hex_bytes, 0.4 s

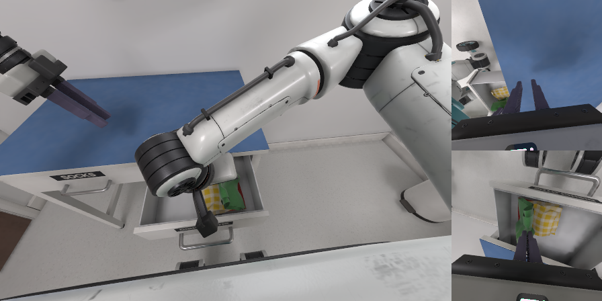R -18 388 205, 19 90 40, -96 26 -12, 3. L -350 287 343, 41 91 8, -20 0 98, 25. Base. Head -7 52. Camera 1147, 0 78 62, 100 0 0

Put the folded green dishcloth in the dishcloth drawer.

83E97C89E800800800F8E800800800800800800CD5800800800800800
